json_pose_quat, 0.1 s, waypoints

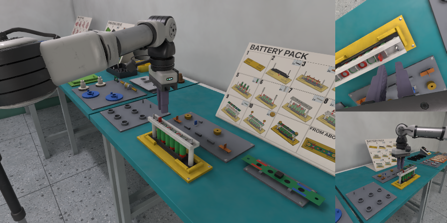R 699 -104 114, 0 0 -100, -3 100 0, 16. Base. Camera 506 -689 409, 30 84 -45, 94 -34 -1
{"arm": {"position": [0.699, -0.104, 0.114], "rotation": [0.001, 0.014, -1.000, 0.002], "gripper": 0.016}, "base": [0.000, 0.000, 0.000]}

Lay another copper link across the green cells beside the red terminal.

{"arm": {"position": [0.709, -0.092, 0.109], "rotation": [0.001, -0.135, -0.991, -0.001]}}
